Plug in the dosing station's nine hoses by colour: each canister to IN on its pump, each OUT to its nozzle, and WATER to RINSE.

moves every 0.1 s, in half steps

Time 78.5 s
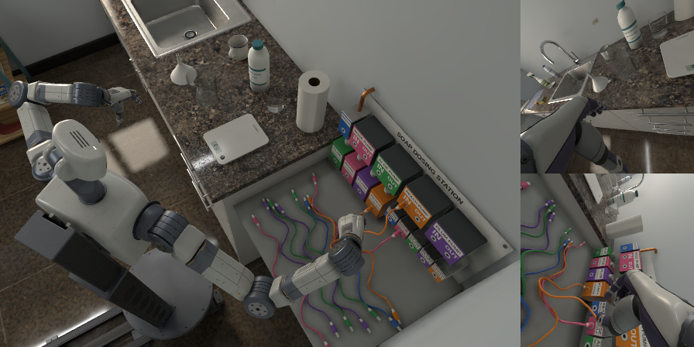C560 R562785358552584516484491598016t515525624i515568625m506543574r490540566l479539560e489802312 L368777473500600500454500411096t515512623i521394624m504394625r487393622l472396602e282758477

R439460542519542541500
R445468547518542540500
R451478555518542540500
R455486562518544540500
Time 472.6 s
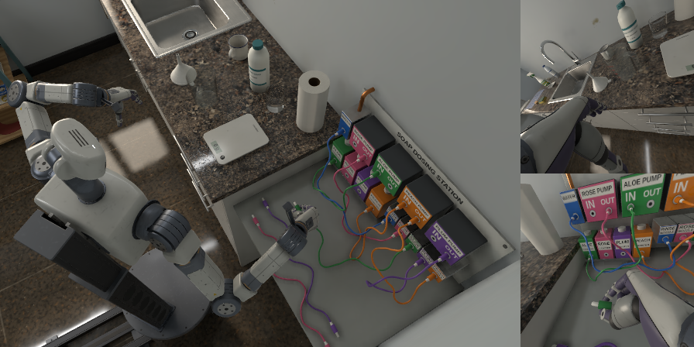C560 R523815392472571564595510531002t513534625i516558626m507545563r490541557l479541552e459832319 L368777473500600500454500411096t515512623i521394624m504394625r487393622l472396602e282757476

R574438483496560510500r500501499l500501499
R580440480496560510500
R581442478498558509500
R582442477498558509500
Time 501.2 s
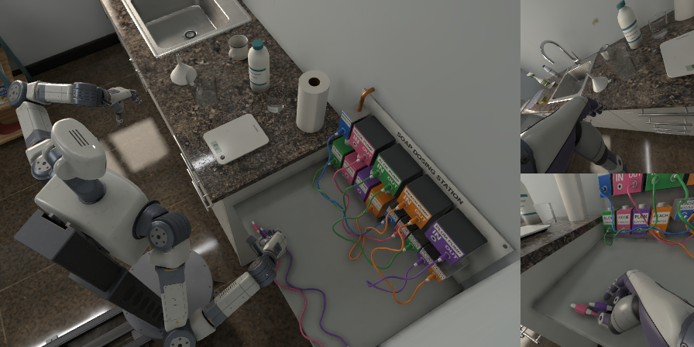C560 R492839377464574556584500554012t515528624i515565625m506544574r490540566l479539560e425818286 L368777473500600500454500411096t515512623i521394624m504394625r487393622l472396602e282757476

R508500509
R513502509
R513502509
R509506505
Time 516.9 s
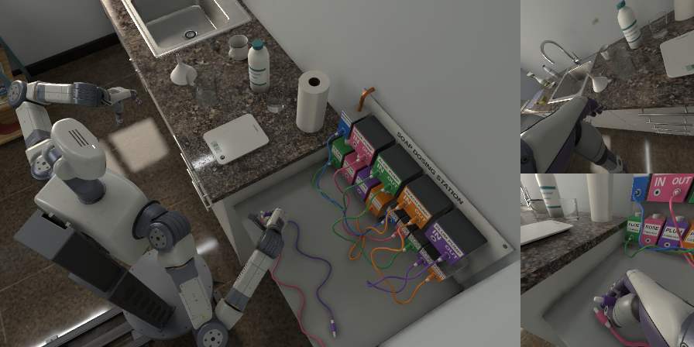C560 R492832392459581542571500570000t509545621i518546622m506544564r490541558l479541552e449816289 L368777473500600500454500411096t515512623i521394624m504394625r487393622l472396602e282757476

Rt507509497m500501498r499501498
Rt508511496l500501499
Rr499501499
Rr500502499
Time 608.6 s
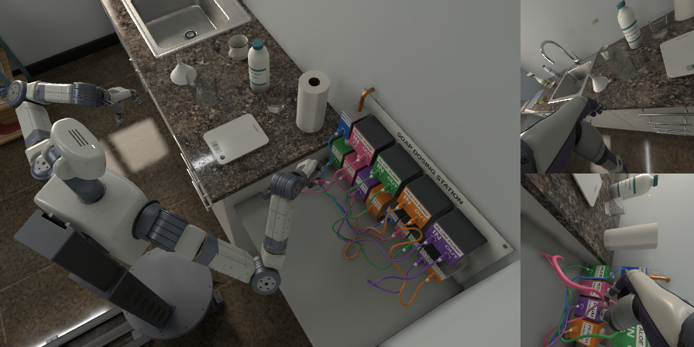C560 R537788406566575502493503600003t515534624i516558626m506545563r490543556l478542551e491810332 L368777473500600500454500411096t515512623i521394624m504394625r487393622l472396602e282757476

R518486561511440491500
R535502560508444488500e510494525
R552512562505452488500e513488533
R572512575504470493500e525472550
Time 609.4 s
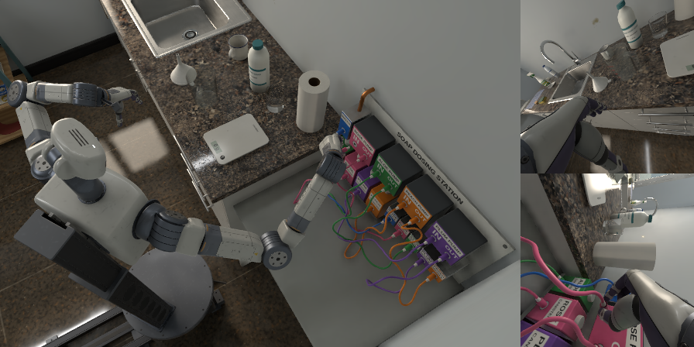C560 R559788434563569536451500587003t515534624i516558626m506545563r490543556l478542551e499800350 L368777473500600500454500411096t515512623i521394624m504394625r487393622l472396602e282757476

hold
Rt505521492i504479491
Rt504513496i502486495
R500500500t503511497i502489496
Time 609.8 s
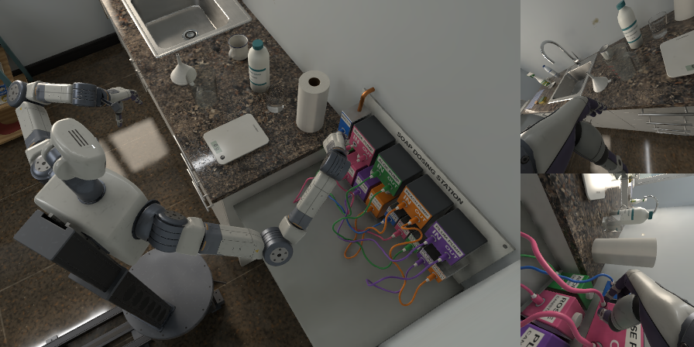C560 R561787435563569536451500587003t517533624i516558626m506545563r490543556l478542551e500799351 L368777473500600500454500411096t515512623i521394624m504394625r487393622l472396602e282757476

Rt501511497
hold
hold
hold
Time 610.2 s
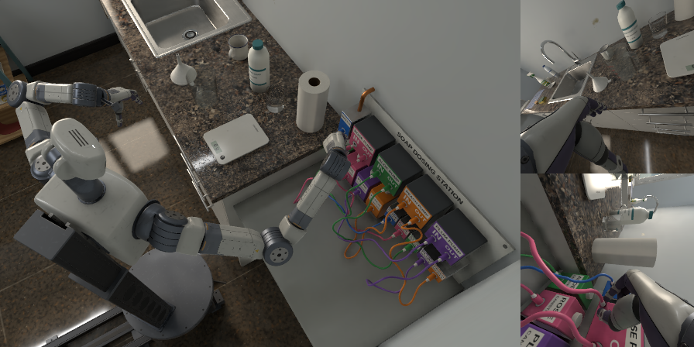C560 R561787435563569536451500587004t517532624i516558626m506545563r490543556l478542551e500799351 L368777473500600500454500411096t515512623i521394624m504394625r487393622l472396602e282757476

R502500504
R502502507
R503500508
R507500507
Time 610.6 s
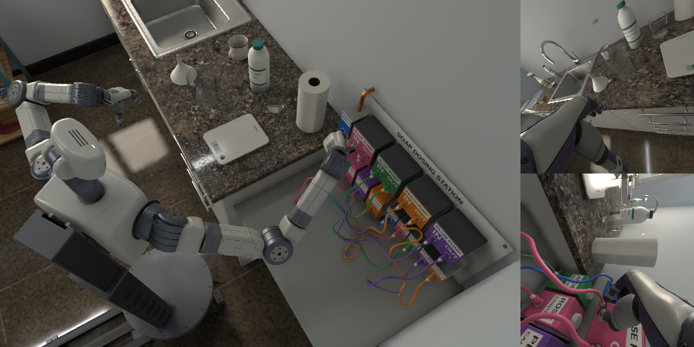C560 R562788436563569535451500587004t517532624i516558626m506545563r490543556l478542551e500799352 L368777473500600500454500411096t515512623i521394624m504394625r487393622l472396602e282757476

R509498505
R509500505
R506500503
hold
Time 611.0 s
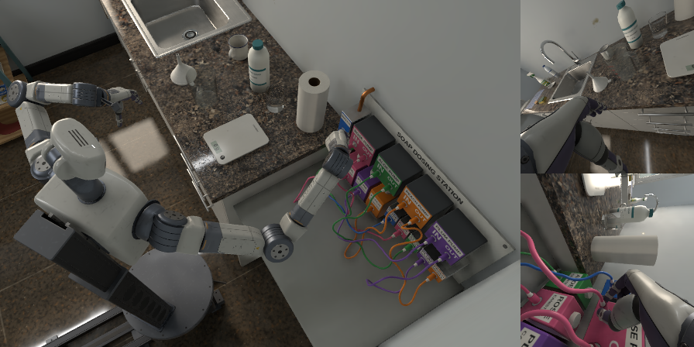C560 R563788437563569535451500587004t517532624i516558626m506545563r490543556l478542551e500798354 L368777473500600500454500411096t515512623i521394624m504394625r487393622l472396602e282757476

Rt500513496i502488496
Rt500512496i502489496
hold
Ri501489496
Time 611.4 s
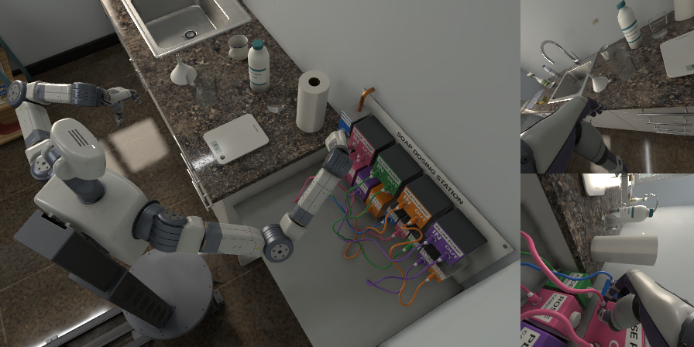C560 R563788437563569536451500587004t517533624i517558626m506545563r490543556l478542551e500798354 L368777473500600500454500411096t515512623i521394624m504394625r487393622l472396602e282757476

hold
hold
R504500501t500513496i502487496
R507500501
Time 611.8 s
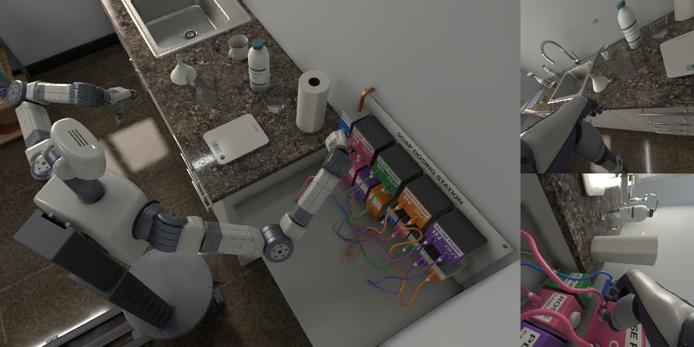C560 R563788437563569535451500587004t516533624i516558626m506545563r490543556l478542551e500798354 L368777473500600500454500411096t515512623i521394624m504394625r487393622l472396602e282757476

R509500502t500515495i503484494
R510500504t500518494i503481493
R512502505t501521492i504478491
R513502506t501524490i504476489
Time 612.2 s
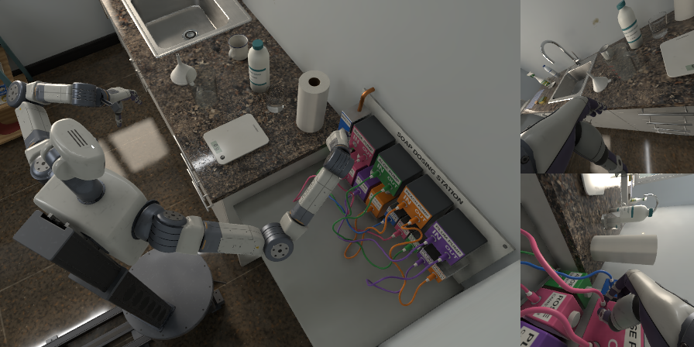C560 R564787437563569536451500587003t517533624i516558626m506545563r490543556l478542551e501797354 L367777473500600500454500411096t515512623i521394624m504394625r487393622l472396602e282757476

R514502505t501527489i505473488
R514502505t502529487i506471485
Ri505470485
hold
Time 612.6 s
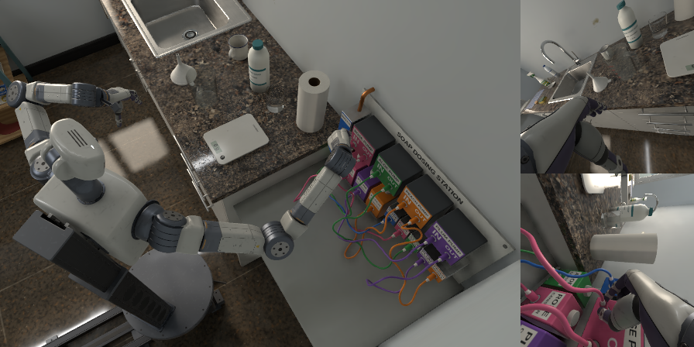C560 R565787438563569536451500587002t517534624i516558626m506545563r490543556l478542551e501797355 L367777472500600500454500411096t515512623i521394624m504394625r487393622l472396602e282757476

hold
hold
hold
hold
R504504501t500515495i503484494
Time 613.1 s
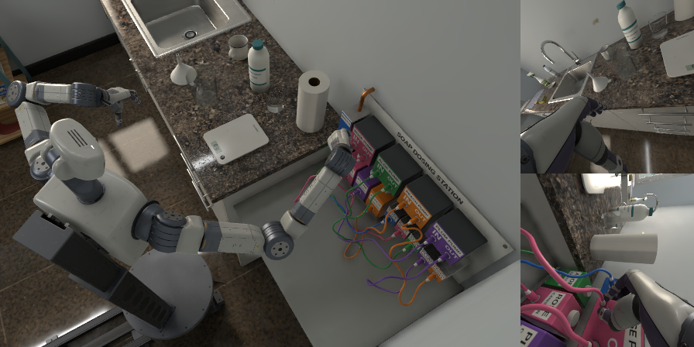C560 R565787438563569536451500587002t517534624i516558626m506545563r490543556l478542551e501797355 L367777473500600500454500411096t515512623i521394624m504394625r487393622l472396602e282757476

R500504500t500501500i500499500
R501504501500500500500t500498500i499502500
R500502500t500496500i499504500
R496502496501500496500t500496499i499504499
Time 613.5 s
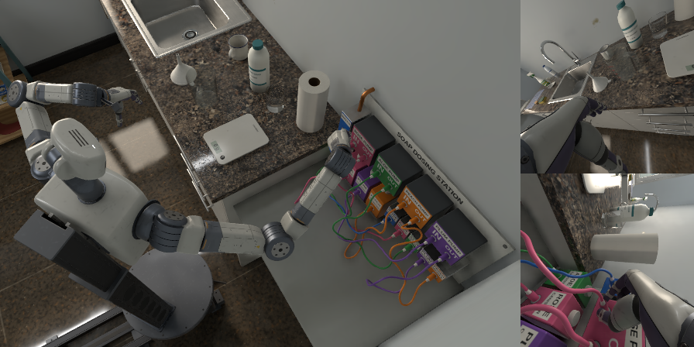C560 R565788438563569536451500587006t517531624i516561626m506545563r490543556l478542551e501797355 L368777473500600500454500411096t515512623i521394624m504394625r487393622l472396602e282757476

R488504492503500494500
R484504488504500493500t500499500i500503500m500499503r500499502l500499501
R484504488504498493500t499500501i500502500m500500504r500497504l501497503
Rm500497506r500498506l500498505
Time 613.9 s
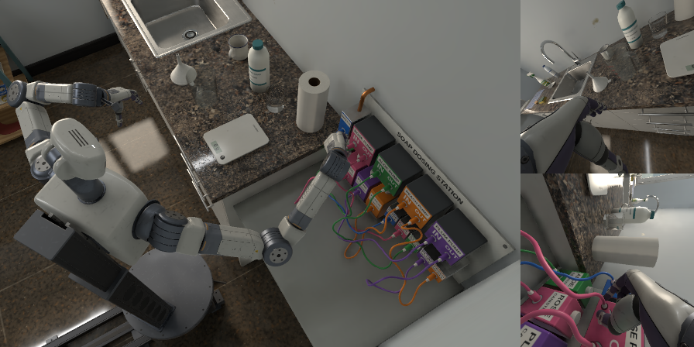C560 R562788436566565537451500587011t517529624i516565626m506544565r490542558l478540552e499801351 L368777473500600500454500411096t515512623i521394624m504394625r487393622l472396602e282757476

R497500497501500499500m500499507r500499504l500499503
Rt499500500m500500505r500500502l500500502
Rm500501504r500500502l501500502
hold
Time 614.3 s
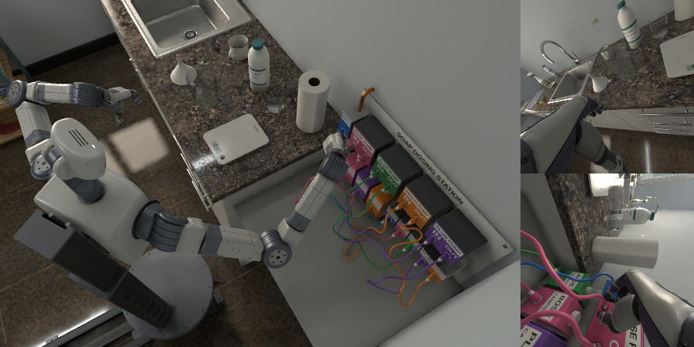C560 R562788436567564538451500587010t516529624i516565625m507543571r490540562l478539556e499801350 L368777473500600500454500411096t515512623i521394624m504394625r487393622l472396602e282757476

Rm500500502r500500502
Rm500500502r500500502l500500502
Rt500504500i500495500r500500503l500500502
Rl500500502
Rt500504500i500495500
Rt500504500i501495500
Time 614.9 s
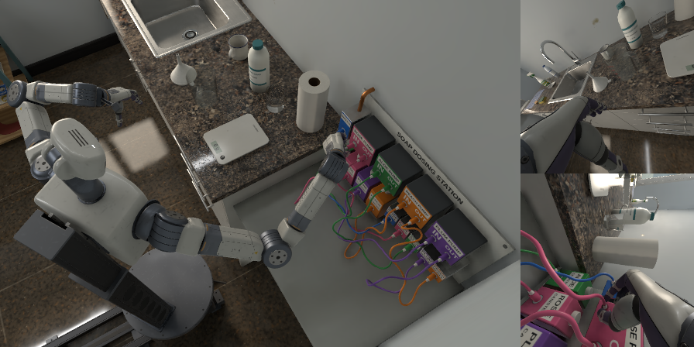C560 R562788436567564538451500587004t515532624i516561625m507543574r490540566l479539559e499801350 L368777473500600500454500411096t515512623i521394624m504394625r487393622l472396602e282757476

Ri501495500
Rt500504500i501495500
Rt499504500i500495500
Ri500498500
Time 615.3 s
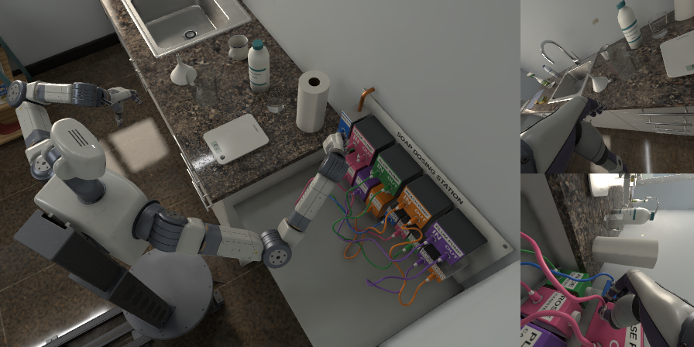C560 R562788436567564538451500587000t515536624i516556626m507543574r490541566l479539560e499801350 L368777473500600500454500411096t515512623i521394624m504394625r487393622l472396602e282757476

Rt500504499i501495498
Rt501511496i502487495m500500498r500500498l500500498
R506502503t501517494i503481493m500500497r500500497l501500497
R510502507t501518493i503480492m500500497
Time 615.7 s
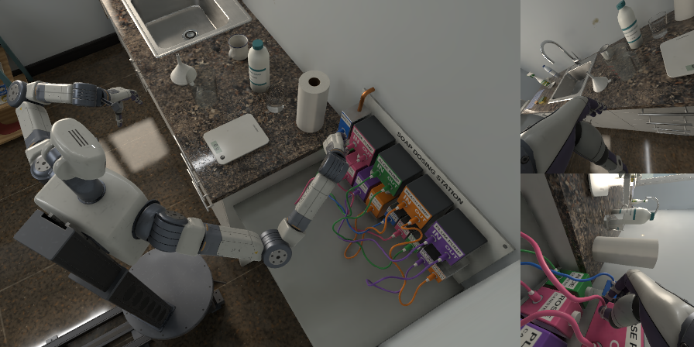C560 R562788436567564538451500587000t515537624i516555626m507543572r490541565l479539558e499801350 L368777473500600500454500411096t515512623i521394624m504394625r487393622l472396602e282757476

R515502508m500500497r500500497l501501497
R519504509m500500497r500500497
R522506509m500500497l500500498
R522506509m500500497r500500497l500500498
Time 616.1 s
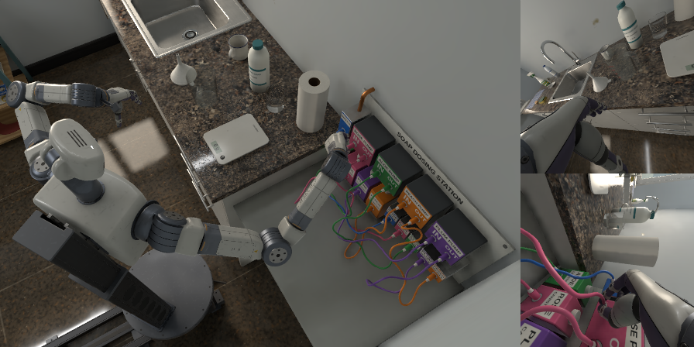C560 R564788436566565537451500587000t519539623i523553626m507543568r490540561l479540555e499800352 L367777472500600500454500411096t515512623i521394624m504394625r487393622l472396602e282757476

R520504510
R521504513t498515495i496484493m500500497r500501497l500501498
R521506513
Ri498483493m500500497r500501498l500501498
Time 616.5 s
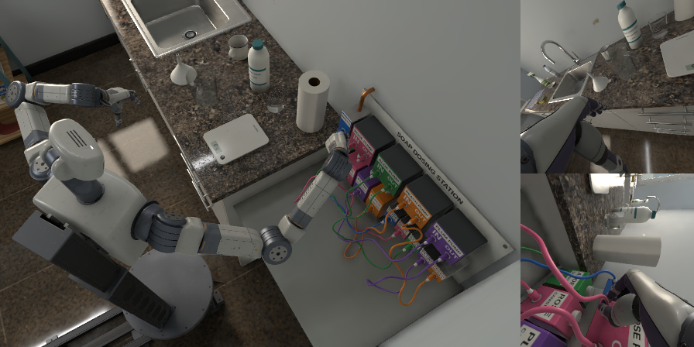C560 R564789437566565537450501587000t519541623i517550624m507543565r490541558l479540553e499800353 L367777472500600500454500411096t515512623i521394624m504394625r487393622l472396602e282757476

hold
Rm500501498r499501498l500501499
hold
Rm500502499r499501499
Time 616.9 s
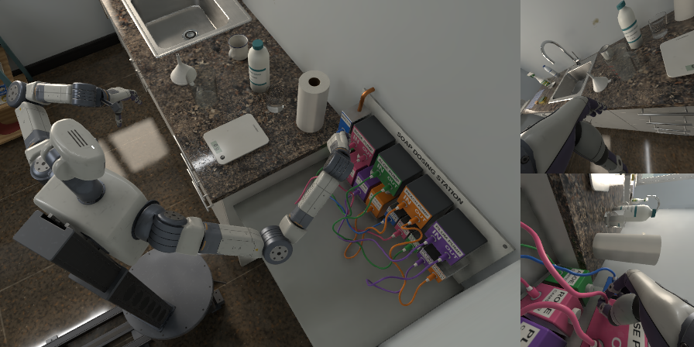C560 R566789437566565537451500587000t522543623i524550625m507544563r490542556l478542551e500800353 L367777473500600500454500411096t515512623i521394624m504394625r487393622l472396602e282757476

Rr500501499
hold
hold
R496492499t496513495
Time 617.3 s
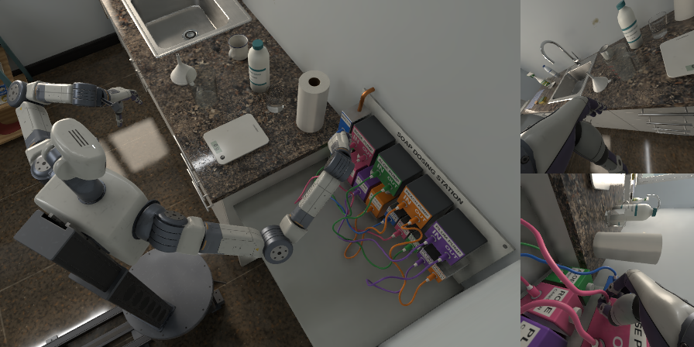C560 R566790437566565537451500587000t521542623i524550625m507545562r490543556l478542551e500799353 L368777473500600500454500411096t515512623i521394624m504394625r487393622l472396602e282757476

R486488495
R481488494
R480490493t497509497i495491496
R486492495t497511496i495489495
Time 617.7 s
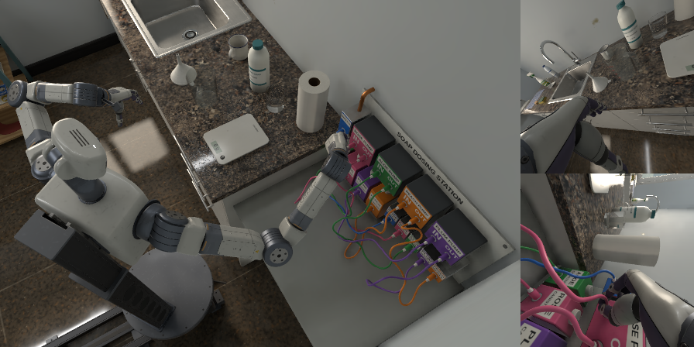C560 R564789436567564537451500587000t518541624i521550625m507545562r490543556l478542551e499800351 L368777473500600500454500411096t515512623i521394624m504394625r487393622l472396602e282757476

R491494498t498509497i496490496
Rt499511496i499488495
Rt500513495i502486494
Rt501515494i503484493
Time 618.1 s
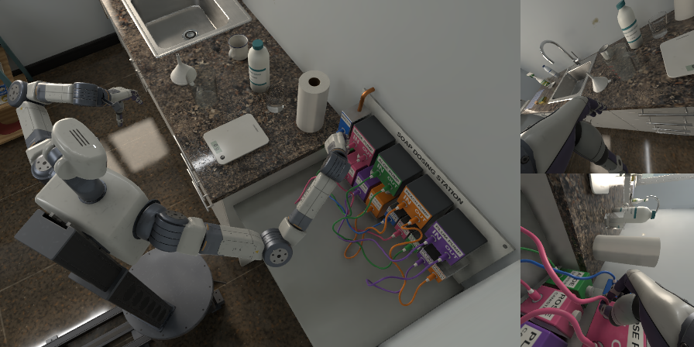C560 R563789437567565537451500587000t517541624i518550625m507545563r490543556l478542551e499801351 L368777473500600500454500411096t515512623i521394624m504394625r487393622l472396602e282757476

Rt500512495i501488494m500499501r500500501
Rt498501498i496499498m500499505r500499504l501499503
Rt499489501i498514501m500499508r500498508l501498507
Rt498484501i498519501m499501508r500499506l500498505
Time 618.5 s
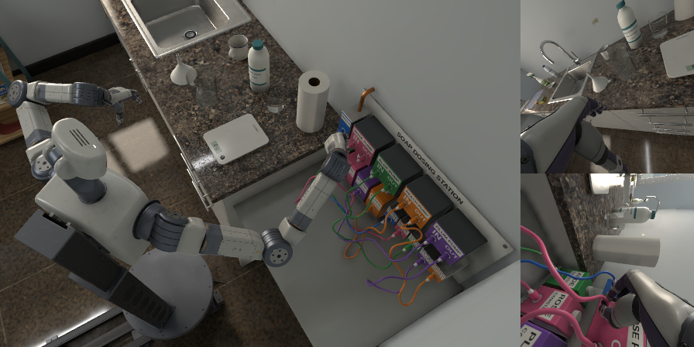C560 R563788436567564538451500587000t516536624i516555625m507544569r490541561l479540556e499801351 L368777473500600500454500411096t515512623i521394624m504394625r487393622l472396602e282757476

Rt498484501i498520501m500500504
Rt499491500m500500502r500500502l500500502
Rt500497500i500504500m500500502r500500502
Ri500499500m500500502
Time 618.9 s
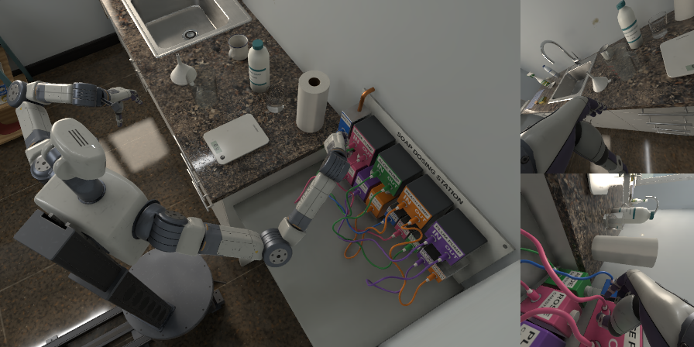C560 R563788436567564538451500587018t515524624i515570625m506545572r490541564l478539558e499800351 L368777473500600500454500411096t515512623i521394624m504394625r487393622l472396602e282757476

R493494496t500501500r500500502l501500501
R482474490m500499501r500499501
R467460474r500499501
R451456453m500499501l500500501
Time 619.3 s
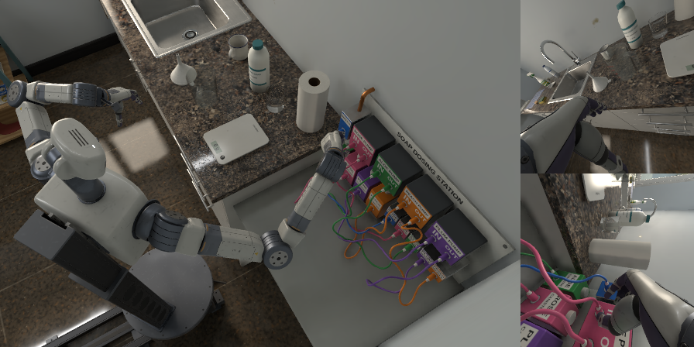C560 R558782433567564538451500587016t515525624i515569625m506544574r490540566l479539559e500800349 L368777473500600500454500411096t515512623i521394624m504394625r487393622l472396602e282757476

R442462430501500499500e490514445
R441472410e481524437
R446480401e477528439
R449478398e477526447
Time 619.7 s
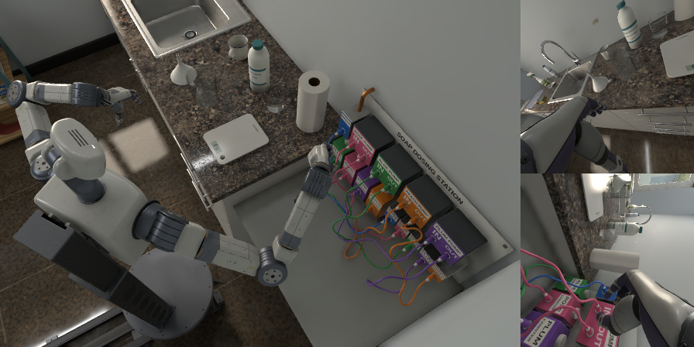C560 R546776415568563538451500587016t515525624i515569625m507543574r490540566l479539560e496804337 L368777473500600500454500411096t515512623i521394624m504394625r487393622l472396602e282757476

R451474402
R454472411
R460474424
R468478442497500503500
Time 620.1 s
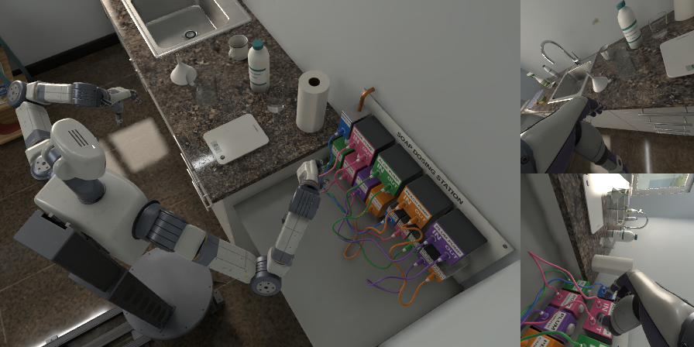C560 R537771398568563538451500587016t515525624i515569625m507543574r490540566l479539560e492807330 L368777473500600500454500411096t515512623i521394624m504394625r487393622l472396602e282757476

R480486463
R491494484
hold
hold
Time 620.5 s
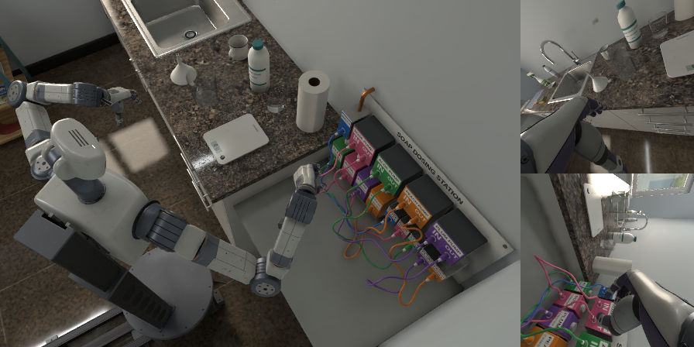C560 R535770395567564538451500587016t515525624i515569625m507543574r490540566l479539560e492807329 L368777473500600500454500411096t515512623i521394624m504394625r487393622l472396602e282757476

hold
hold
hold
hold
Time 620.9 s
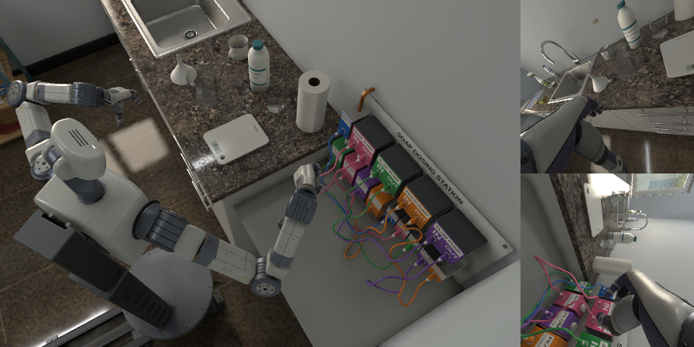C560 R535770395567564538451500587016t515525624i515569625m507543574r490540566l479539560e492807329 L368777473500600500454500411096t515512623i521394624m504394625r487393622l472396602e282757476

hold
hold
hold
hold
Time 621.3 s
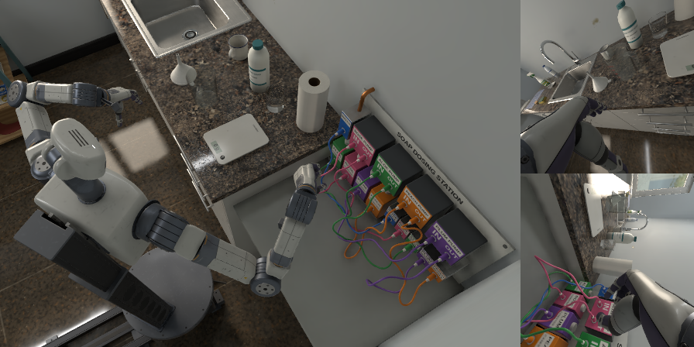C560 R535770395567564538451500587016t515525624i515569625m507543574r490540566l479539560e492807329 L368777473500600500454500411096t515512623i521394624m504394625r487393622l472396602e282757476

done
